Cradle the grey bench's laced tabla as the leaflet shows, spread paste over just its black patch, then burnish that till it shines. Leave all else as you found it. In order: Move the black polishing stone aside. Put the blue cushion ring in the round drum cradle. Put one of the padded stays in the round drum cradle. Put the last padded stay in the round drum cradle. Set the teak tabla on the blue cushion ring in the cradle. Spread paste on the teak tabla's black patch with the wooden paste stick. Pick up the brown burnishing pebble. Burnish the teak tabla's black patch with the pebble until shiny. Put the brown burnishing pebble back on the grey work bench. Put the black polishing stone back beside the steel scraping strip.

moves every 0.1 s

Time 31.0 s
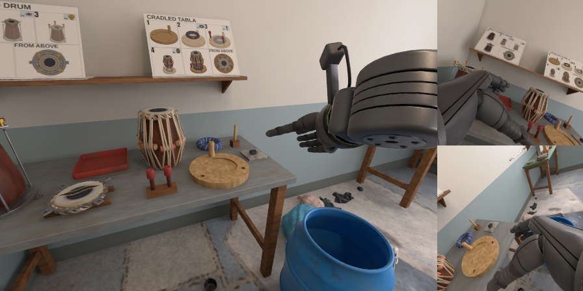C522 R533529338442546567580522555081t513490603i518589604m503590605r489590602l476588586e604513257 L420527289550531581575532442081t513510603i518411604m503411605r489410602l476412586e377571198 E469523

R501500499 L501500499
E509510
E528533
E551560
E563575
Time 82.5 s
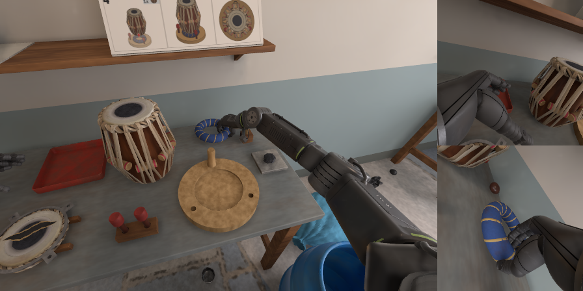C542 R506621403489594532415474545030t513518604i518560605m503561606r490560602l477556592e567584316 L381582317575557534541500409081t512511603i518413605m503411606r489410602l477412586e375573210 E486543

R506447465500493501500t502525492i499483496m500493498
R506448461500492501500t502528490i499482495m500492497r500496499
R507449459500491500500
R507451457499490500500
R507454455499490500500
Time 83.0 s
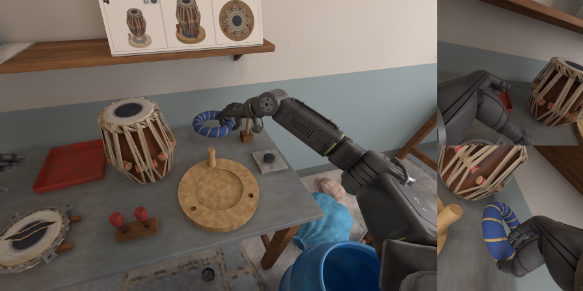C542 R508599386485594531410474534029t513519604i517560606m503560605r489560602l477556592e583579312 L381582318575557534541500409081t512511603i518413605m503411606r489410602l477412586e375573210 E486543

R508460451499490501500
R508467446499489501500e532486484
R509482441499489501500
R509496439499489500500
R509512440499490500500
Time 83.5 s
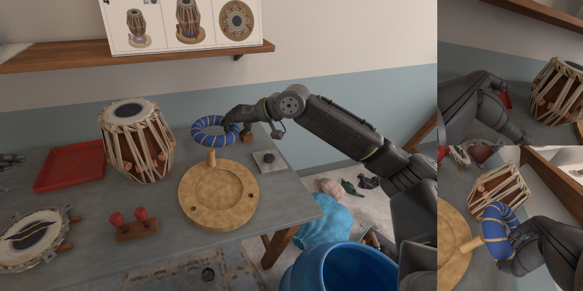C542 R511590363480594528406474521029t513519604i517560606m503560605r489559602l477556592e597574305 L381582318575557534541500409081t512511603i518413605m503411606r489410602l477412586e375573210 E486543

R509523443499490500500
R509532445499490501500
R508537449499490501500
R506542459
R504545472499496500500
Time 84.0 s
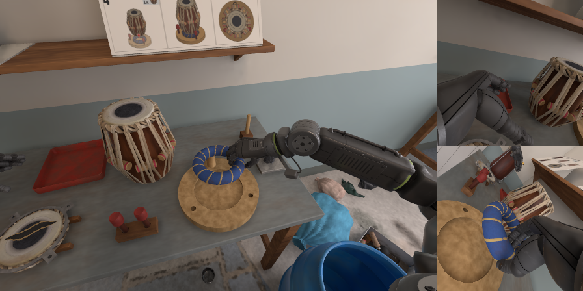C542 R514605342477594526404474509029t513519604i517560606m503560605r489559602l477556592e609574292 L381582318575557534541500409081t512511603i518413605m503411606r489410602l477412586e374573210 E486543

R502541485
R501530493
R501517497
hold
hold
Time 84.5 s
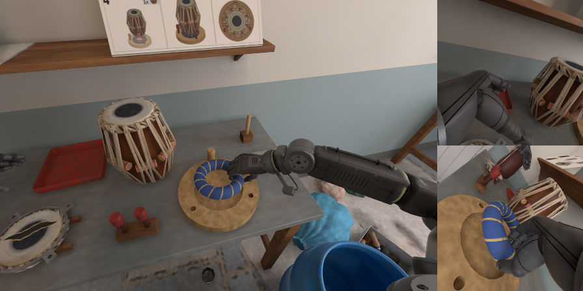C542 R515615340477594525404474508029t513519604i517560606m503560605r489559602l477556592e610577289 L381582318575557534541500409081t512511603i518413605m503411606r489410602l477412586e374573210 E486543

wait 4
R500499500
hold
Rt500527490i500481494
R500499499
hold
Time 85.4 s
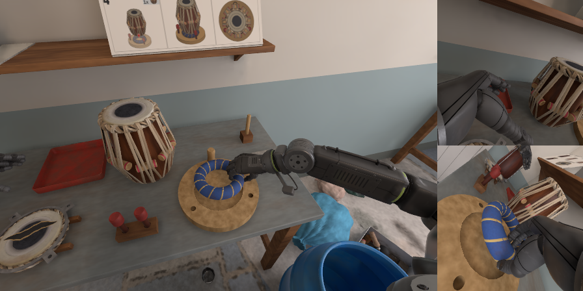C542 R514615340477594525404474508029t512519604i518560606m503560605r490560602l477556592e610577290 L381582318575557534541500409081t512511603i518413605m503411606r489410602l477412586e374573210 E486543

hold
R500508499
R500516498
R500522498
R500521498t502528490
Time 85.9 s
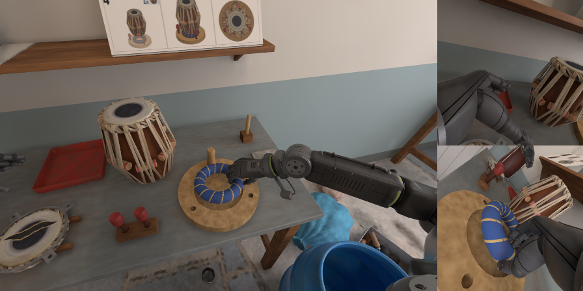C542 R514621340477594525404474508029t512519604i518559606m503560605r490560602l477556592e609579289 L381582318575557534541500409081t512511603i518413605m503411606r489410602l477412586e374573210 E486543

R500518498
R501515499t502521494i499486496m500494498r500498500
R501509499t500507499i499495499m500498500r500499500
Rt500499500i500501500m500501500r500501500l500501500
Rt500499500i500502500m500502500r500501500l500502500
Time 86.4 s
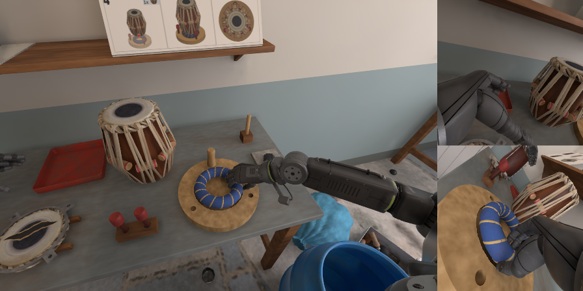C542 R514626340476594525404474508032t512516604i518560606m503561605r490561602l477556592e609581289 L381582318575557534541500409081t512511603i518413605m503411606r489410602l477412586e374573210 E486543

Rt500499500i501502500m500502500r500502500l500503500
Rt500499500i500503500m500503500r500503500l500503500
Rt500495500i500505500m500505500r500506500l500507500
Rt501493500i500508500m500507500r500508500l500513500
Rt501495500i500506500m500505500r500506500
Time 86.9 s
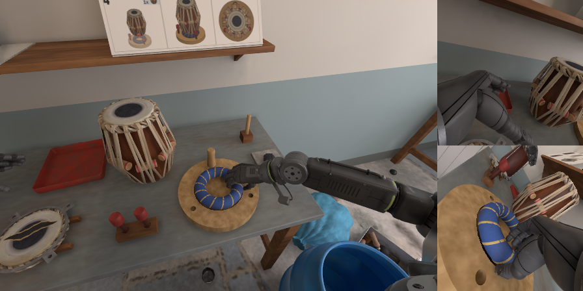C542 R514626340477594525404474508042t512512604i518566606m503566605r490567602l477564592e609581289 L381582318575557534541500409081t512511603i518413605m503411606r489410602l477412586e374573210 E486543

Rr500503500
hold
Ri499500500
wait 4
R501490499
R499479499t501499500
R490467496499502500500t500499500
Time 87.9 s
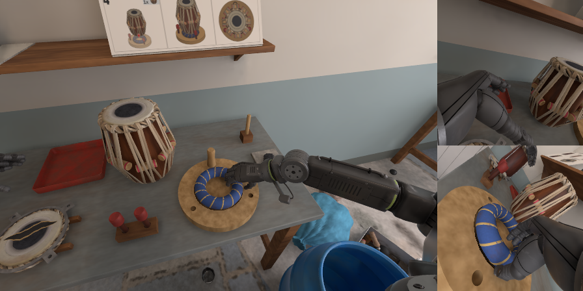C542 R514623339477594525404474508047t513510604i517569606m503569605r490569602l477571592e609580289 L381582318575557534541500409081t512511603i518413605m503411606r489410602l477412586e374573210 E486543

R478463490498503499500
R462468483495506497500
R450476478494509496500
R442482475493511496500
R439483474493512496500
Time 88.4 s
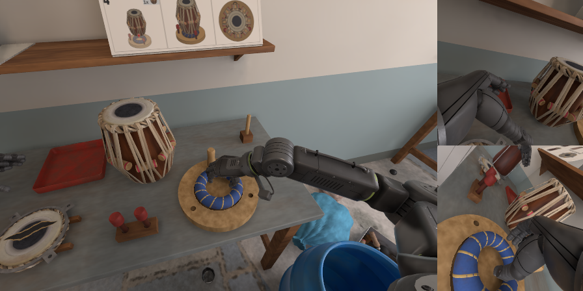C542 R498611333483597520404479519048t513509604i517569606m503569605r490569602l477571592e598586298 L381582318575557534541500409081t512511603i518413605m503411606r489410602l477412586e374573210 E486543

R438484474492512496500e433519538
R438483473492511496500e430503540
R439484473492511496500e430486541
R439484473493511496500e429472539
R440485473493511496500e428464534
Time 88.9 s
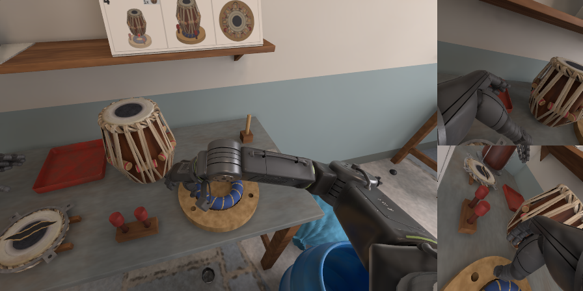C542 R472605321493599510408489537048t513509604i517569606m503569605r490569602l477571592e568586315 L381582318575557534541500409081t512511603i518413605m503411606r489410602l477412586e375573210 E486543

R440485473493511496500e427456528
R443489475493510496500e431453520
R450494478493509497500e440453512
R467505485495506498500e459465505
R484513491e480479502
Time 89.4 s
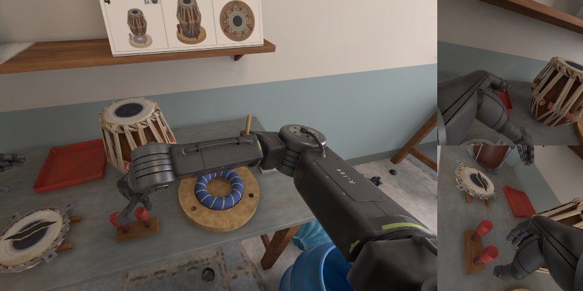C542 R449602311500600501414500551048t513509604i517569606m503569605r490569602l477571592e541568323 L382582318575557534541500409081t512511603i518413605m503411606r489410602l477412586e375573210 E486543

R496513497e495491501
hold
hold
hold
hold
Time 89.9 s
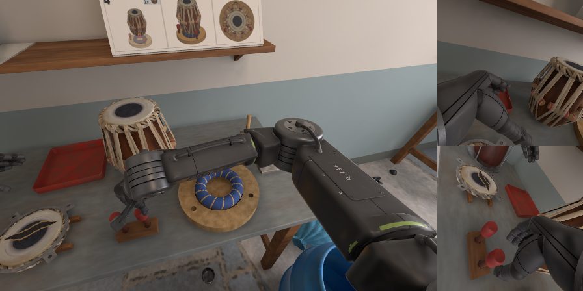C542 R448605310500600500414500551048t513509604i517569606m503569605r490569602l477571592e540565324 L382582318575557534541500409081t512511603i518413605m503411606r489410602l477412586e375573210 E486543

R501505499500501500500
R501511499e498498500
R501517499e497496500
R501520500e499499500
R501519499
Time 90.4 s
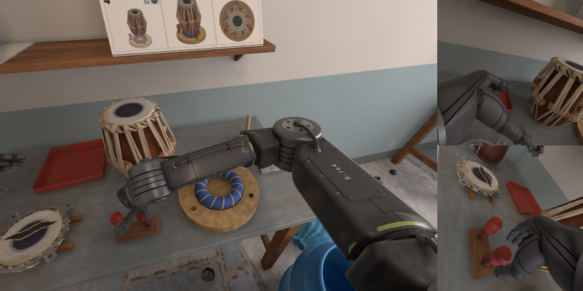C542 R447611310500600500415500552048t513509604i517569606m503569605r490569602l477571592e539565324 L382582318575557534541500409081t512511603i518413605m503411606r489410602l477412586e375573210 E486543

R501516499
R501510499
hold
hold
Rt500503500i500498500m500497500r500497500l500497500
Rt500505500i500496500m500495500r500495500l500495500
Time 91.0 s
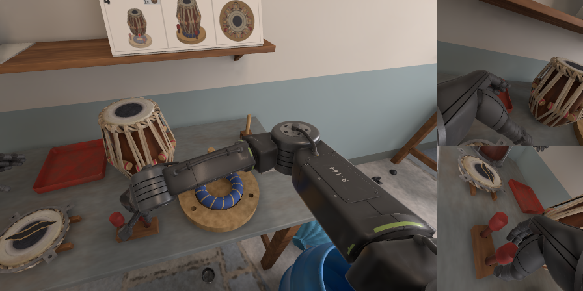C542 R447615310500600500415500552047t513509604i517569606m503569605r490569602l477571592e539567323 L382582318575557534541500409081t512511603i518413605m503411606r489410602l477412586e375573210 E486543

Rt500505500i500496500m500495500
Rt500505500i500495500m500495500r500495500l500495500
Rt500504500i500494500m500495500r500495500l500495500
Rt500504500i500494500m500495500r500495500l500495500
Rt500504500i500493500m500495500r500495500l500495500
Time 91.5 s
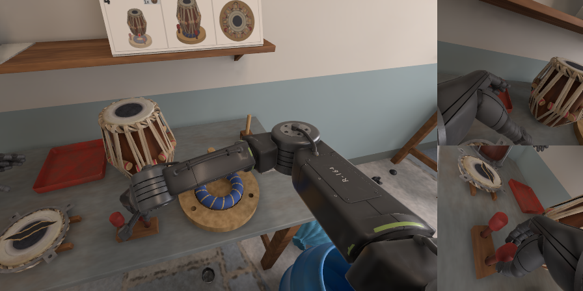C542 R447615310500600500415500552032t513516604i517561606m503561605r490561602l477563592e539567323 L382582318575557534541500409081t512511603i518413605m503411606r489410602l477412586e375573210 E486543

Rt500504500i500493500m500495500r500495500l500495500
Rt500504500i500493500m500495500r500495500l500495500
Rt500504500i500493500m500495500r500495500l500495500
Rt500499500i500498499m500494500r500495500l500495500
Rt500503500i500496499m500499500r500494500l500493500
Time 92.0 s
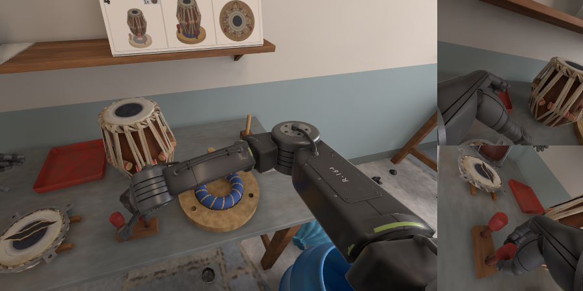C542 R447615310500600500415500552024t513518605i517554606m503554606r490554602l477555592e539567323 L382582318575557534541500409081t512511603i518413605m503411606r489410602l477412586e375573210 E486543

Rt500508498i500495498m500499499r500494500l500494500
Rt501515497i500493498
Rt501512498i500494499
Rt501510498i500493498m500497499
hold
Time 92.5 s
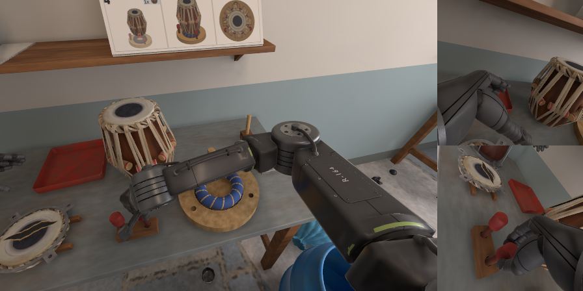C542 R447615310500600500415500552023t513520605i518555606m503555606r490548602l476549592e539567323 L382582318575557534541500409081t512511603i518413605m503411606r489410602l477412586e375573210 E486543

hold
R501492500t501510498
R502483500i499493498
R504471500t501511498e501479503
R510464502e508465505
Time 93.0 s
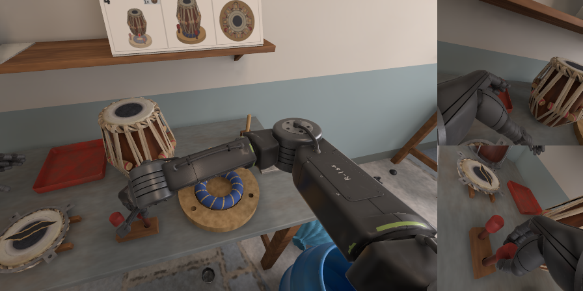C542 R448610310500600500415500552023t513519605i518554606m503555606r490548602l476549592e540564324 L382582318575557534541500409081t512511603i518413605m503411606r489410602l477412586e375573210 E486543

R527468508500496500500e527466505
R545476514500492500500t501512497i499492498e550476503
R559484519500489500500t502513497
R565488520500488500500m501496499
R566492520500488499500i500491497m501496498
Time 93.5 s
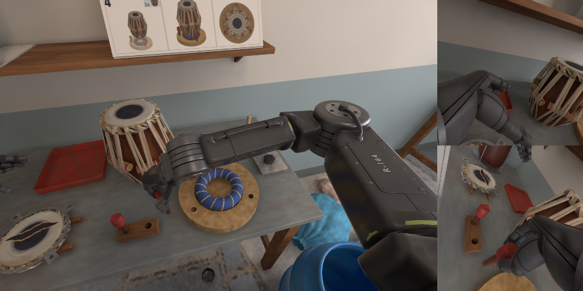C542 R465602316499600501410499543022t513520604i518554606m503555606r490548602l476549592e561556324 L382583318575557534541500409081t512511603i518413605m503411606r489410602l477412586e375574210 E486543

R565493520500488499500t501512497
R565494521500488499500
R566495521499488500500
R566496521499488500500
R566498521499488500500
